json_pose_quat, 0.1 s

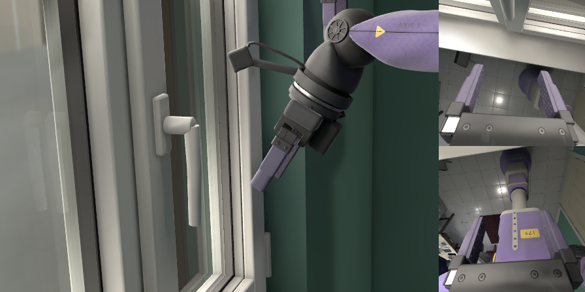R 277 16 1594, 0 0 -100, 0 -100 0, 68. L 284 335 1462, 52 11 -85, 6 -99 -9, 68. Camera 39 1106 1699, 36 -90 -24, -93 -36 -4
{"right": {"position": [0.277, 0.016, 1.594], "rotation": [0.000, 1.000, 0.000, -0.001], "gripper": 0.068}, "left": {"position": [0.284, 0.335, 1.462], "rotation": [0.053, -0.961, -0.018, -0.269], "gripper": 0.068}}

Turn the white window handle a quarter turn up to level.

{"right": {"rotation": [0.000, 1.000, 0.000, 0.000]}, "left": {"position": [0.292, 0.341, 1.450], "rotation": [0.052, -0.939, -0.017, -0.340]}}
